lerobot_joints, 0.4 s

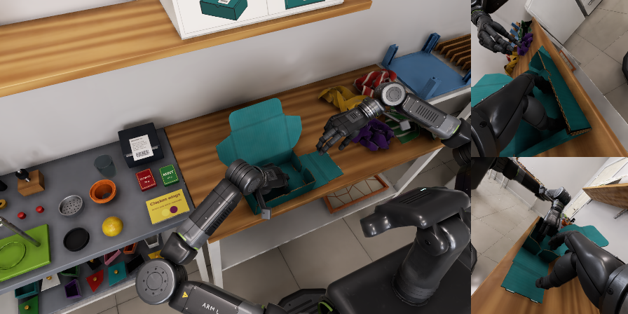R joints 111 54 -79 95 139 -69 -52, 492 -136 103, -1 34 -94, -4 94 34, 80, tips 15 -2 125, 23 96 125, 6 91 125, -10 40 66, -21 39 60. L joints 98 47 -68 115 97 -68 -25, 477 82 18, 22 -2 -98, -2 100 -3, 69, tips 14 -5 124, 24 -89 125, 7 -89 125, -10 -40 66, -21 -39 59. Torso joints 132. Base. Camera 96 376 833, 54 -25 -81, -40 -92 1
{"right_j1.pos": 111.2, "right_j2.pos": 54.5, "right_j3.pos": -78.8, "right_j4.pos": 95.1, "right_j5.pos": 139.5, "right_j6.pos": -68.9, "right_j7.pos": -52.3, "right_grip.pos": 84, "right_thumb_x.pos": 14.8, "right_thumb_y.pos": -1.8, "right_thumb_z.pos": 124.6, "right_index_x.pos": 22.8, "right_index_y.pos": 95.9, "right_index_z.pos": 125.4, "right_middle_x.pos": 6.0, "right_middle_y.pos": 90.9, "right_middle_z.pos": 124.7, "right_ring_x.pos": -10.0, "right_ring_y.pos": 40.2, "right_ring_z.pos": 66.3, "right_little_x.pos": -21.3, "right_little_y.pos": 39.1, "right_little_z.pos": 59.8, "left_j1.pos": 97.7, "left_j2.pos": 46.8, "left_j3.pos": -67.6, "left_j4.pos": 114.5, "left_j5.pos": 97.2, "left_j6.pos": -67.8, "left_j7.pos": -25.5, "left_grip.pos": 72, "left_thumb_x.pos": 14.5, "left_thumb_y.pos": -4.7, "left_thumb_z.pos": 124.3, "left_index_x.pos": 23.8, "left_index_y.pos": -88.8, "left_index_z.pos": 125.4, "left_middle_x.pos": 6.8, "left_middle_y.pos": -89.1, "left_middle_z.pos": 125.1, "left_ring_x.pos": -10.1, "left_ring_y.pos": -40.3, "left_ring_z.pos": 66.1, "left_little_x.pos": -21.2, "left_little_y.pos": -39.1, "left_little_z.pos": 59.3, "t1.pos": 132.0, "forward.pos": 0.0, "left.pos": 0.0, "turn_left.pos": 0.0}

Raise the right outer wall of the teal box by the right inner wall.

{"right_j1.pos": 111.4, "right_j2.pos": 54.4, "right_j3.pos": -78.7, "right_j4.pos": 94.9, "right_j5.pos": 139.5, "right_j6.pos": -69.1, "right_j7.pos": -52.2, "right_grip.pos": 75, "right_thumb_x.pos": 14.8, "right_thumb_y.pos": -12.0, "right_thumb_z.pos": 123.0, "right_index_x.pos": 15.0, "right_index_y.pos": 105.1, "right_index_z.pos": 123.4, "right_middle_x.pos": 5.8, "right_middle_y.pos": 43.7, "right_middle_z.pos": 75.8, "right_ring_x.pos": -10.2, "right_ring_y.pos": 40.3, "right_ring_z.pos": 65.8, "right_little_x.pos": -21.5, "right_little_y.pos": 39.1, "right_little_z.pos": 59.6, "left_j1.pos": 96.6, "left_j2.pos": 47.0, "left_j3.pos": -68.3, "left_j4.pos": 114.6, "left_j5.pos": 96.6, "left_j6.pos": -67.2, "left_j7.pos": -25.8, "left_grip.pos": 74, "left_thumb_x.pos": 20.5, "left_thumb_y.pos": -4.7, "left_thumb_z.pos": 124.3, "left_index_x.pos": 25.0, "left_index_y.pos": -92.5, "left_index_z.pos": 125.4, "left_middle_x.pos": 6.8, "left_middle_y.pos": -89.3, "left_middle_z.pos": 125.1, "left_ring_x.pos": -10.4, "left_ring_y.pos": -40.4, "left_ring_z.pos": 65.4, "left_little_x.pos": -21.7, "left_little_y.pos": -39.0, "left_little_z.pos": 59.3, "t1.pos": 131.2, "forward.pos": 0.1, "left.pos": 0.0, "turn_left.pos": 0.0}
